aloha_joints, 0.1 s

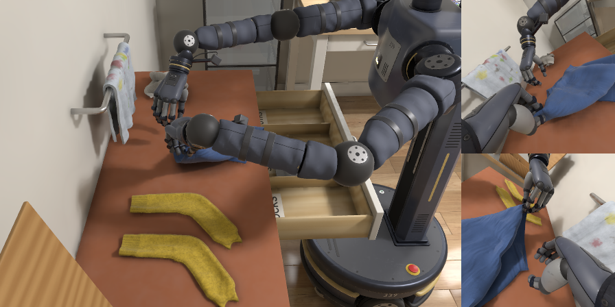R joints 85 -9 -71 16 102 -61 -52, 715 77 822, 4 10 -99, 37 92 10, 35, tips 15 22 124, 21 72 125, 4 72 125, -12 73 122, -27 75 109. L joints 71 42 -56 61 109 -69 -56, 668 241 847, 11 -23 -97, -41 88 -26, 0, tips 15 -35 124, 22 -49 125, 3 -47 126, -13 -47 122, -28 -49 110. Torso joints 534. Base. Camera 573 1121 1550, -1 -77 -63, -100 1 0
[1.237, 0.736, -0.983, 1.071, 1.908, -1.202, -0.985, 0.00, 0.015, -0.035, 0.124, 0.022, -0.049, 0.125, 0.003, -0.047, 0.126, -0.013, -0.047, 0.122, -0.028, -0.049, 0.110, 1.479, -0.157, -1.243, 0.284, 1.786, -1.061, -0.910, 0.37, 0.015, 0.022, 0.124, 0.021, 0.072, 0.125, 0.004, 0.072, 0.125, -0.012, 0.073, 0.122, -0.027, 0.075, 0.109, 0.534, 0.000, 0.000, 0.000]

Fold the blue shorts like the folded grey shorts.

[1.237, 0.736, -0.983, 1.072, 1.907, -1.202, -0.983, 0.00, 0.021, -0.075, 0.102, 0.017, -0.025, 0.112, 0.006, -0.036, 0.119, -0.013, -0.047, 0.122, -0.028, -0.049, 0.110, 1.488, -0.244, -1.169, 0.113, 1.768, -1.063, -1.014, 0.37, 0.015, 0.022, 0.124, 0.021, 0.073, 0.125, 0.004, 0.072, 0.125, -0.012, 0.073, 0.122, -0.027, 0.075, 0.109, 0.534, 0.000, 0.000, 0.000]
